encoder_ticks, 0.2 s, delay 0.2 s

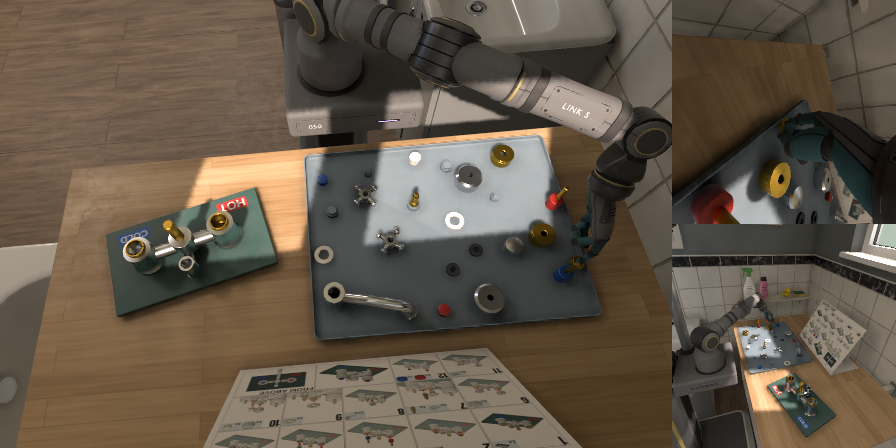R joints -35 73 50 43 -80 81 57, 472 399 872, -14 -38 -92, 97 13 -20, 0, tips 28 66 80, 24 92 102, 5 33 54. Torso joints 537. Base. Camera 747 -16 1600, -42 0 -91, 7 100 -3
1647,2882,2613,2534,1133,2967,2696,0,28,66,80,24,92,102,5,33,54,537,0,0,2048

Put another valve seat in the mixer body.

1656,2860,2615,2587,1137,2967,2727,0,28,66,79,27,94,101,5,33,54,537,0,0,2048
